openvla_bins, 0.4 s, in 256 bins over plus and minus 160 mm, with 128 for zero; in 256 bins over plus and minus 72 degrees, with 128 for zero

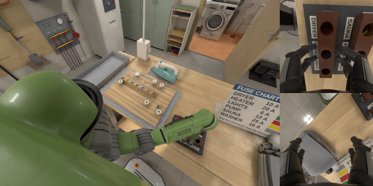R 592 319 458, 0 60 80, -29 -77 57, 126, tips 18 -74 147, 18 74 147, -18 74 147, -18 -74 147. L 301 274 701, 0 61 79, 49 -69 53, 54, tips 19 35 146, 18 -35 146, -18 -35 146, -18 35 147. Base. Head 37 53. Camera 764, 0 -61 -80

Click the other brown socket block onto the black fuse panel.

128 128 128 128 128 128 255 128 128 128 128 128 128 128 128 128 128 128 128 128 129 129 128 128 128 59 128 118 126 128 141 126 128 141 126 128 115 126 128 128 128 128 128
